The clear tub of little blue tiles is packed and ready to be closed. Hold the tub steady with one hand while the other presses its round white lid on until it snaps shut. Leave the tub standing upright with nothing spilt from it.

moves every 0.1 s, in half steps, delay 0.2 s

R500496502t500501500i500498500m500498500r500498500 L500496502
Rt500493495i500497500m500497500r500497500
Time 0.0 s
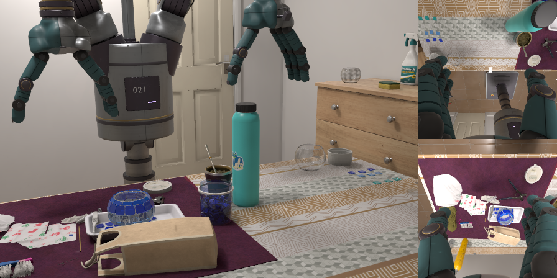C513 R404545537500600500592500538202t500381732i537616735m500616735r463616735e364396622 L544532596500600501408500461202t500620732i537383734m500383734r463383734e518385688

Rt500498499i500484505m500491503r500484505
Rt500501500i500484505m500490503r500484505
Rt500505501i500484504m500490502r500484504
Rt500503501i500485503m500494501r500485503
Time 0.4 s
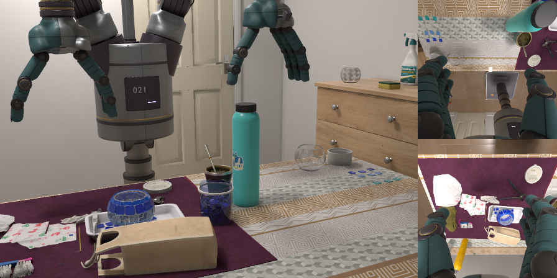C513 R404545537500600500592500538202t500378730i537604738m500609737r463604738e364396621 L544532596500600501408500461202t500620732i537383734m500383734r463383734e518385687

Rt500503500i500487502m500495500r500487502
Rt500505501i500489501m500494500r500489501
Ri500492500r500492500
Rt500507502i500493500m500494500r500493500
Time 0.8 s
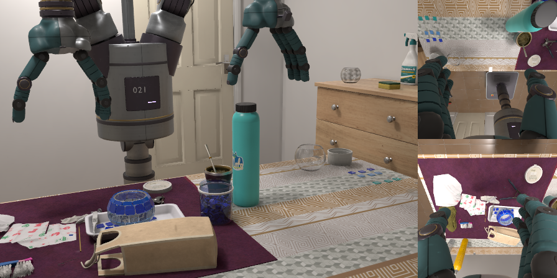C513 R404545537500600500592500538188t500384731i537588741m500600738r463588741e364396621 L544532596500600501408500461202t500620732i537383734m500383734r463383734e518385687

Rt500508502i500493500m500494500r500493500
Rt500508502i500493500m500494500r500493500
Rt500507501i500494499m500494500r500494499
Rt500506501i500495499m500494500r500495499
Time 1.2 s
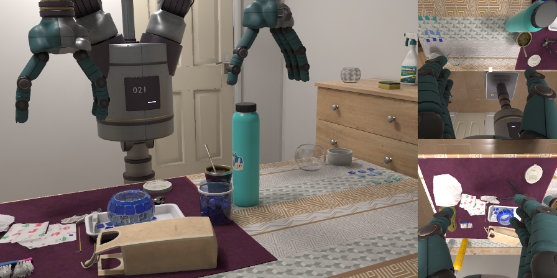C513 R404545537500600500592500538173t500392734i537579741m500592738r463579741e364396621 L544532596500600501408500461202t500620732i537383734m500383734r463383734e518385687

Rt500506501i500495499m500494500r500495499
R500496504t500506500i500495499m500495499r500495499
R501494506t500506500i500495499m500495499r500495499
Rt500506500i500495499m500495499r500495499
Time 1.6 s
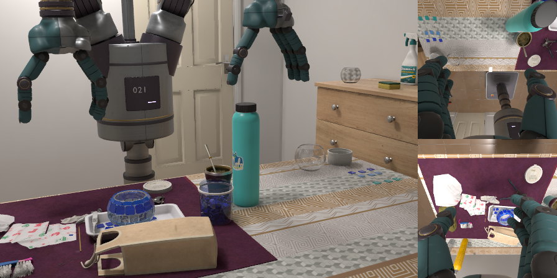C513 R404545537500600500592500538159t500399735i537572740m500585737r463572740e364396621 L544532596500600501408500461202t500620732i537383734m500383734r463383734e518385687

R498494504t500507500i500495499m500495499r500495499
Rt500508500i500495499m500495499r500495499
Rt500509500i500495499m500495499r500495499
R502496502500498500500i500497499m500496499r500497499
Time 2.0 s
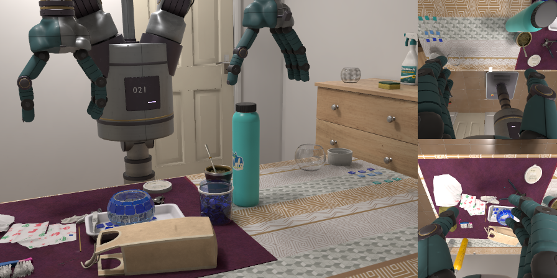C513 R403545537500600500592500538144t500406734i537566738m500579736r463566738e364396622 L544532596500600501408500461202t500620732i537383734m500383734r463383734e518385687

R514500501498486500500t500506499i500497499m500496499r500497499
R530504499496474498500t500506499i500497499m500496499r500497499
R556512495496462498500t500506499i500497499r500497499
R579518490494454499500t500507499i500497499m500499500r500497499 L500498504
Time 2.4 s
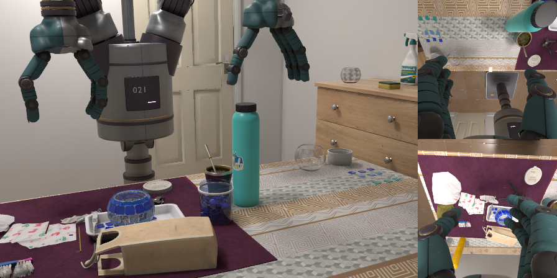C513 R406546537501600499588500547131t500415734i537562737m500574735r463562737e365397621 L544532596500600501408500461202t500620732i537383734m500383734r463383734e518385687

R597524489494450499500t500507499i500498499r500498499
R603524486492450499500t500507498i500498498r500498498
R605524488492452497500i500498499r500498499
R605524488492454497500t500502499i500498499r500498499
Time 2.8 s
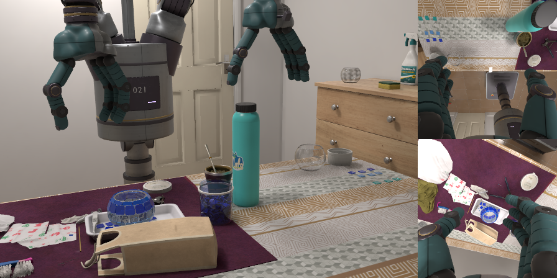C513 R425551533502600497566501575122t500422733i537559736m500573735r463559736e372404617 L544532596500600501408500461202t500620732i537383734m500383734r463383734e518385688

R601526486492456499500
R603526486490456499500 L498496502
R603526486490456499500
R603526486490456497500
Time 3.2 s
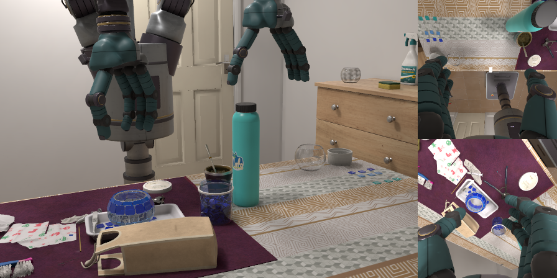C513 R447557530504600494537504593120t500425732i537557735m500573735r463557735e383415612 L544532596500600501408500461202t500620732i537383734m500383734r463383734e518384688

R603526486490456497500
R601526486488456499500
R603528486488454499500
R603528486486454499500
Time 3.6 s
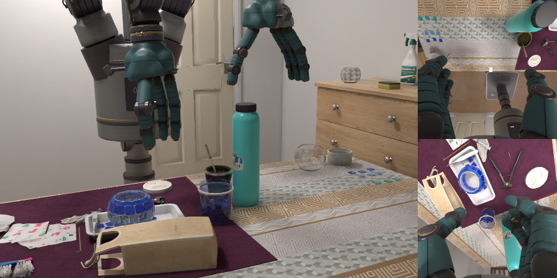C513 R468563527506599491505509599120t500425732i537557735m500573735r463557735e395427610 L544532596500600501408500461202t500620732i537383734m500383734r463383734e518384688

R599532487486454501500
R597532487486454501500
R583530490488458501500
R566526492488464499500
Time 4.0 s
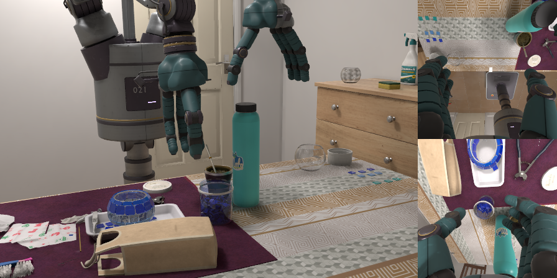C513 R490570523508599487470515594120t500425732i537557735m500573735r463557735e411443610 L544532596500600501408500461202t500620732i537383734m500383734r463383734e518384688

R544522494488470499500
R524518496490476499500
R508508497494486499500
R500500500
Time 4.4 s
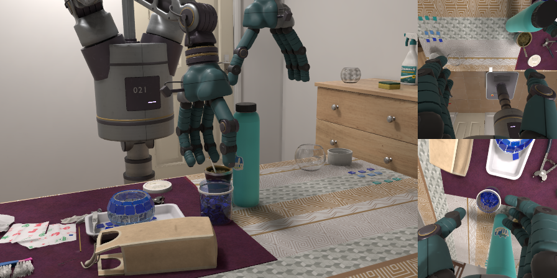C513 R501576522510598484449519584120t500425732i537557735m500573735r463557735e419453612 L544532597500600501408500461202t500620732i537383734m500383734r463383734e518384688

hold
hold
hold
hold
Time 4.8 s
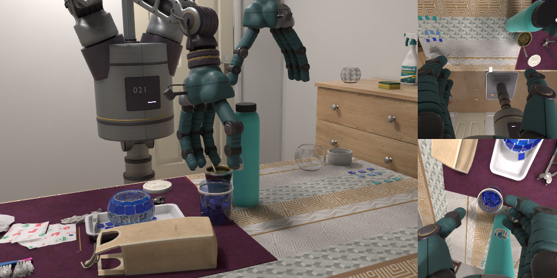C513 R501577521511598483447520582120t500425732i537557735m500573735r463557735e418453612 L544532597500600501408500461202t500620732i537383734m500383734r463383734e518384688

hold
R494494501
hold
hold
R496496502
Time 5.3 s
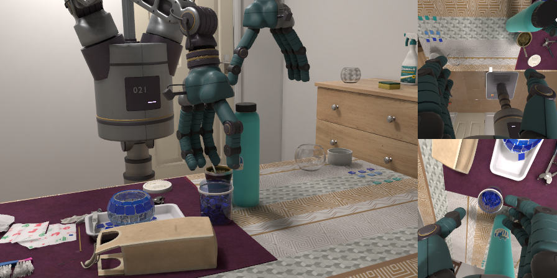C513 R501576521511598483447520582120t500425732i537557735m500573735r463557735e418452612 L544532596500600501408500461202t500620732i537383734m500383734r463383734e518384688

hold
R498504500
R498526498
R498552496
R498572498
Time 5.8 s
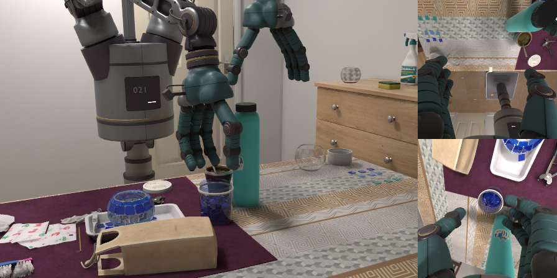C513 R501579520511598483447520582120t500425732i537557735m500573735r463557735e419455612 L544532597500600501408500461202t500620732i537383734m500383734r463383734e518384688

R498572500498500498500
R498562502 L498496502
R496548502
R498536504
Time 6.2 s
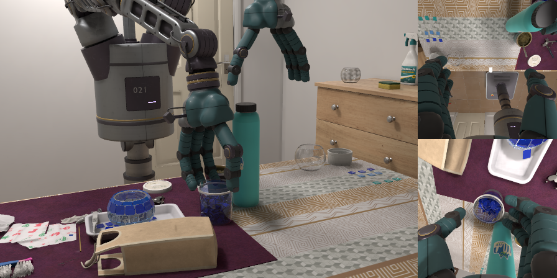C513 R501594520511598484447520583120t500425732i537557735m500573735r463557735e422469614 L544532596500600501408500461202t500620732i537383734m500383734r463383734e518384688

R498528502
R500522500
R500514500
hold
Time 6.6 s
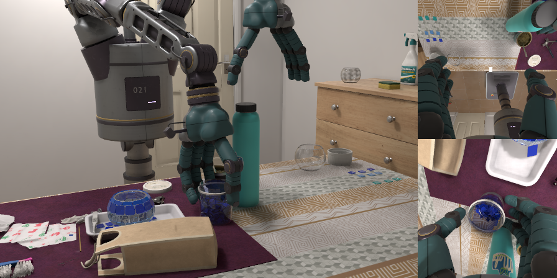C513 R501601519511598483447520582120t500425732i537557735m500573735r463557735e425477616 L544532597500600501408500461202t500620732i537383734m500383734r463383734e518384688

hold
R494496505
hold
hold
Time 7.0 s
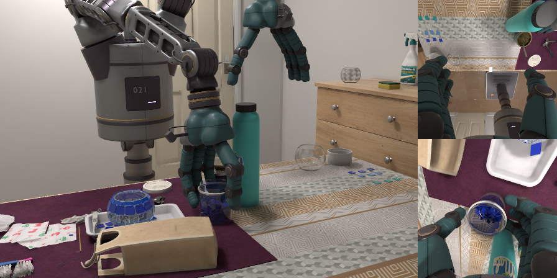C513 R501602519511598483447520582120t500425732i537557735m500573735r463557735e426479617 L544532597500600501408500461202t500620732i537383734m500383734r463383734e518384688

hold
R495494509
hold
hold
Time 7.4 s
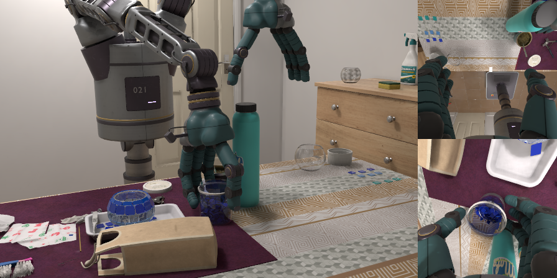C513 R501603519511598483447521582120t500425732i537557735m500573735r463557735e425478616 L544532597500600501408500461202t500620732i537383734m500383734r463383734e518384688

hold
Rt500510500i500492500m500492500r500492500
R497494506t500517500m500489500
Rt500516500i500492500m500489499r500492500
Rt500514500i500493500m500490499r500493500
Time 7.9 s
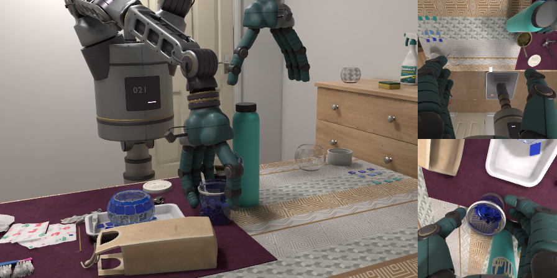C513 R501603519511598483447521582107t500432732i537552735m500567735r463552735e425477616 L544532596500600501408500461202t500620732i537383734m500383734r463383734e518384688

Rt500511500i500493500m500491500r500493500
Ri500493500m500492500r500493500
Ri500493500m500493501r500493500
Rt500506500i500493500m500493501r500493500
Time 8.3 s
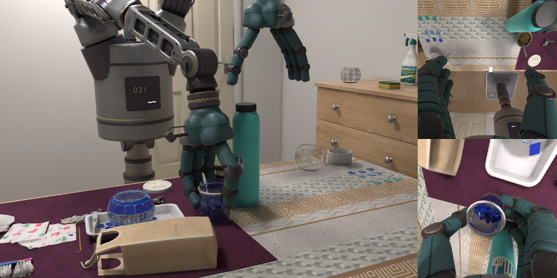C513 R501602519511598483447521582084t500445732i537544735m500557734r463544735e425477616 L544532597500600501408500461202t500620732i537383734m500383734r463383734e518384688

Rt500508500i500493500m500493501r500494500
Rt500510500i500493500m500491500
Rt500512499i500491498m500489498r500495499
Rt500513498i500489497m500489498r500493498
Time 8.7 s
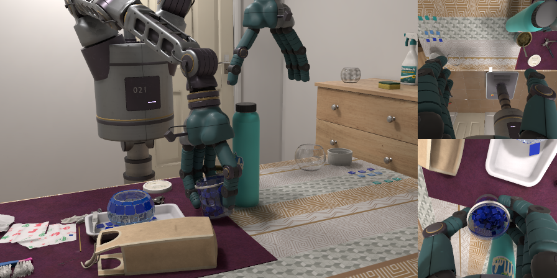C513 R501602519511598483447520582080t500446732i537540736m500554736r463539735e425477616 L544532597500600501408500461202t500620732i537383734m500383734r463383734e518384688

Rt500514497r500491498 Lt500506496i500499499m500499499r500499499
Lt500500499i500510503m500510503r500510503
Lt500499500i500516505m500516505r500516505
Rt500502499i500495499m500493499r500498500 Lt500495502i500516505m500516505r500516505
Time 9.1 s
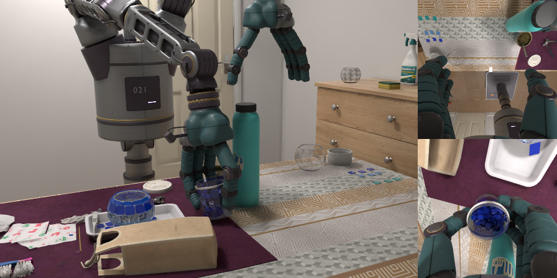C513 R501603519511598483447521582078t500447733i537539735m500553735r463537735e425477616 L544532597500600501408500461202t500622730i537385735m500385735r463385735e518384688

Rt500503498i500492498m500490498r500498499 Lt500495502i500516504m500512503r500516504
Rt500505497i500490497m500489498r500497499 Li500516503m500508501r500516503
Rt500508496i500489497m500489498r500496498 Lt500496501i500516503m500506500r500516503
Rt500511497m500489498r500496499 Lt500496501i500516502m500506500r500516502
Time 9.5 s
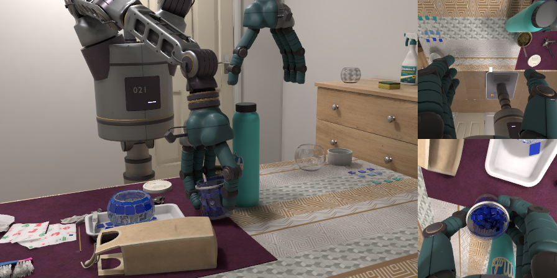C513 R501603519511598483447520582079t500444732i537538735m500552735r463536735e425477616 L544532596500600501408500461187t500617732i537406740m500402740r463406740e518384688

Rt500515497 Lt500495501i500516502m500506500r500516502
Lt500494501i500516501m500506500r500516501
Lt500494501i500516501m500506500r500516501
Lt500494501i500516500m500506500r500516500
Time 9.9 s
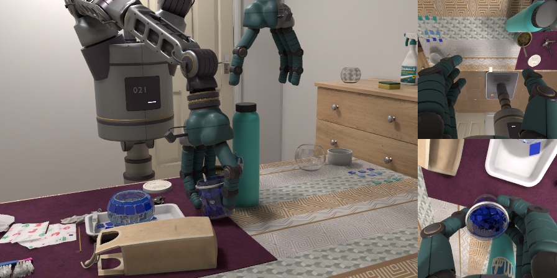C513 R501603519511598483447521582078t500444731i537537734m500551735r463535734e425477616 L544532596500600501408500461174t500612733i537425743m500410739r463425743e518384688

Rt500506502i500499500m500497500r500501501 Lt500493501i500516500m500506500r500516500
Rm500496499r500502501 Lt500493500i500516499m500505499r500516499
Rt500506503i500498500m500494499r500502501 Lt500493500i500516498m500505499r500516498
Rt500510502i500496500m500491499 L496494502t500492500i500516498m500505499r500516498
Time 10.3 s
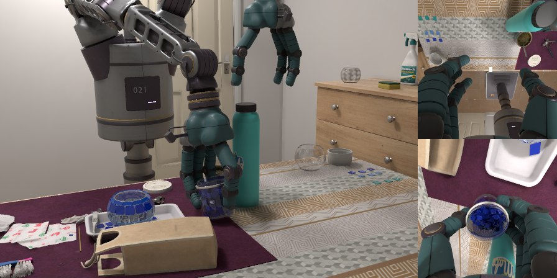C513 R501603519511598483447521582079t500444733i537538735m500552735r463537735e425477616 L544532596500600501408500461159t500604734i537445743m500417739r463445743e518384688

Rt500512499i500493499m500489498r500499500 L494492503t500490500i500516497m500505499r500516497
Rt500514496i500491498r500498499 Lt500489500i500516497m500505499r500516497
Lt500489500i500515497m500505499r500515497
Rt500502497i500497499m500495499 Lt500489500i500515496m500505499r500515496
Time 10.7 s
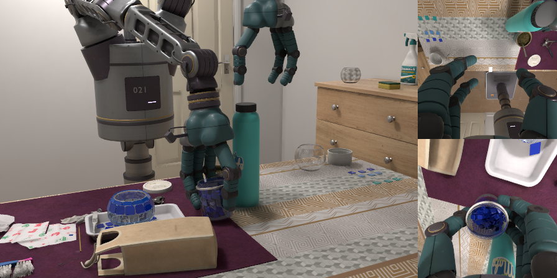C513 R501603519511598483447521582078t500446734i537539736m500553735r463538735e425477616 L544531597500600501408500461142t500593734i537465740m500423738r463465740e517384688

Rt500502497i500495498m500492499r500497499 Lt500489499i500515496m500505499r500515496
Rt500503497m500490498r500496499 Lt500490499i500515495m500505499r500515495
Rt500507497i500494498m500489498r500495499 Lt500490498i500515494m500505498r500515494
Rt500512497i500493498m500489498 Lt500492498i500514494m500505498r500514494
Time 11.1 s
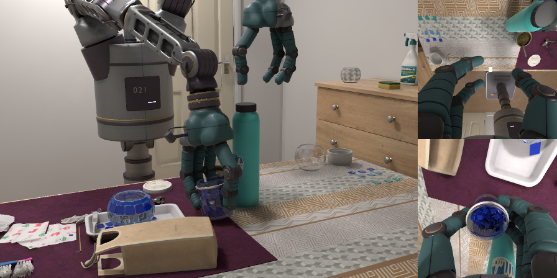C513 R501603519511598483447521582080t500443732i537537735m500551735r463536734e425477616 L544531597500600501408500461123t500581734i537483735m500429737r463483735e517384688

Rt500516498r500497499 Li500513494m500504499r500513494
Li500510494m500502499r500510494
Li500507495r500507495
Rt500505501i500499500m500498500r500501500 Li500505496r500505496
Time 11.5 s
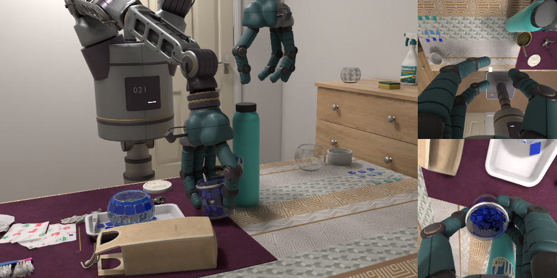C513 R501603519511598483447521582078t500445731i537537734m500551735r463535734e425477616 L544531597500600501408500461110t500573732i537499727m500434735r463499727e517384688

Rt500508501m500496499 Li500504496r500504496
Rt500510502i500497501m500494499r500502501 Li500504496r500504496
Rt500512501i500495500m500492499 Li500503496r500503496
Rt500513499i500492499m500489498r500499500
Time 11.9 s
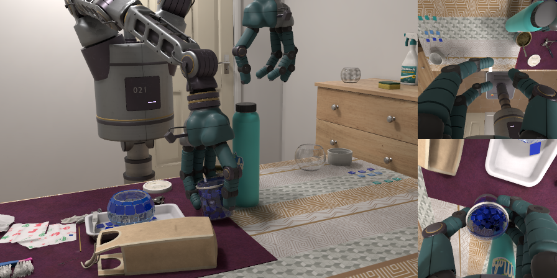C513 R501603519511598483447521582079t500445733i537539735m500553735r463538735e425477616 L544531597500600501408500461109t500573732i537505722m500435734r463505722e517384688

Rt500514496i500491497r500497499
hold
hold
hold
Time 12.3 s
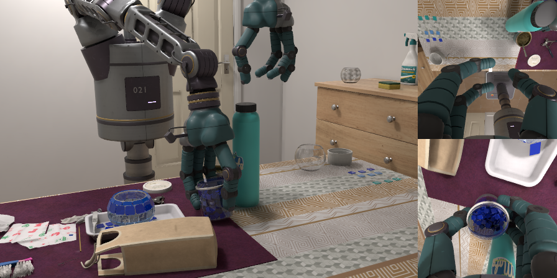C513 R501603519511598483447521582078t500447733i537539736m500553735r463538735e425477616 L544531597500600501408500461109t500573732i537507720m500435734r463507720e517384688

hold
hold
hold
hold
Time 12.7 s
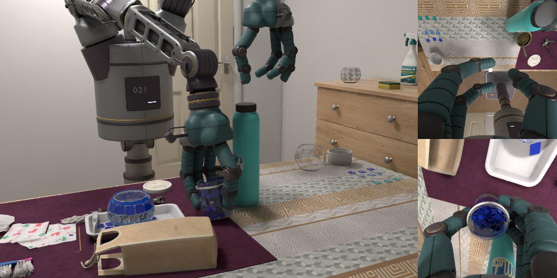C513 R501603519511598483447521582078t500447733i537539735m500553735r463538735e425477616 L544531597500600501408500461109t500573732i537507720m500435734r463507720e517384688

hold
hold
hold
hold
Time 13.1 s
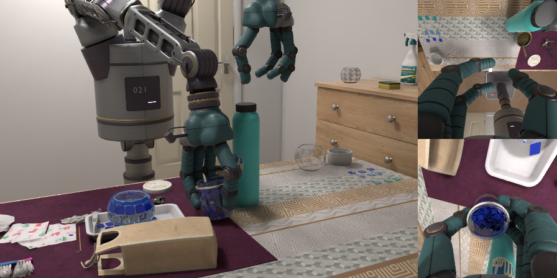C513 R501603519511598483447521582078t500447733i537539735m500553735r463538735e425477616 L544531597500600501408500461109t500573732i537507720m500435734r463507720e517384688

hold
hold
hold
hold
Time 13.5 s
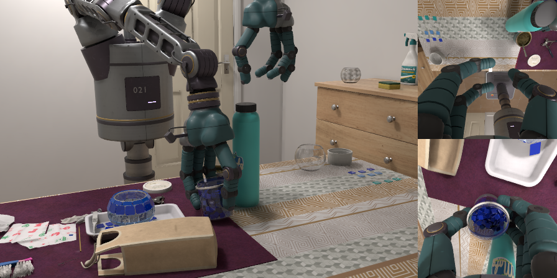C513 R501603519511598483447521582078t500447733i537539735m500553735r463538735e425477616 L544531597500600501408500461109t500573732i537507720m500435734r463507720e517384688

hold
hold
hold
hold
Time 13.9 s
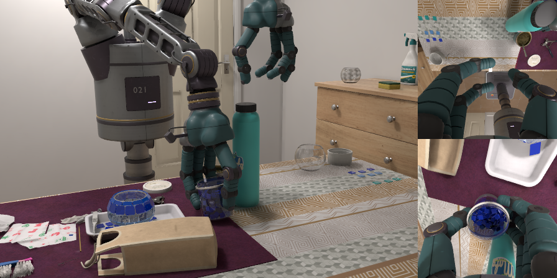C513 R501603519511598483447521582078t500447733i537539735m500553735r463538735e425477616 L544531597500600501408500461109t500573732i537507720m500435734r463507720e517384688

hold
hold
hold
hold
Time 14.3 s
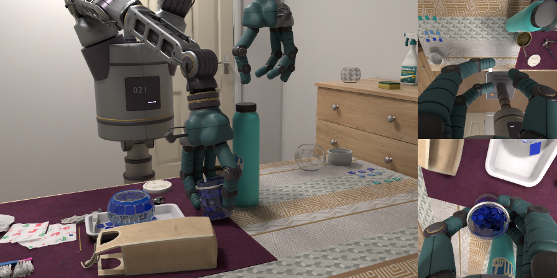C513 R501603519511598483447521582078t500447733i537539735m500553735r463538735e425477616 L544531597500600501408500461109t500573732i537507720m500435734r463507720e517384688

hold
hold
hold
hold
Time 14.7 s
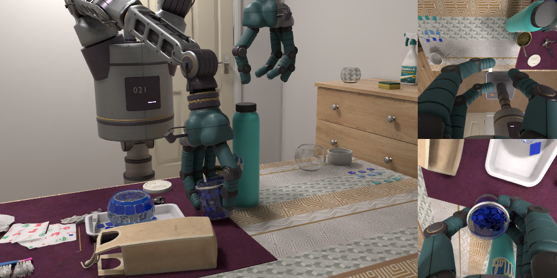C513 R501603519511598483447521582078t500447733i537539735m500553735r463538735e425477616 L544531597500600501408500461109t500573732i537507720m500435734r463507720e517384688

hold
hold
hold
hold
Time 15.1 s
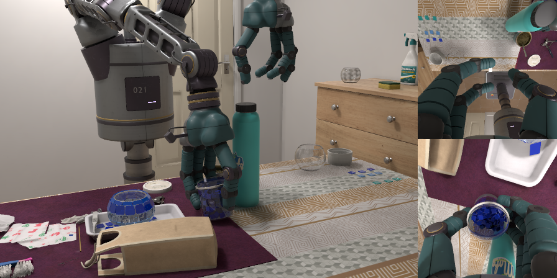C513 R501603519511598483447521582078t500447733i537539735m500553735r463538735e425477616 L544531597500600501408500461109t500573732i537507720m500435734r463507720e517384688

hold
hold
hold
hold
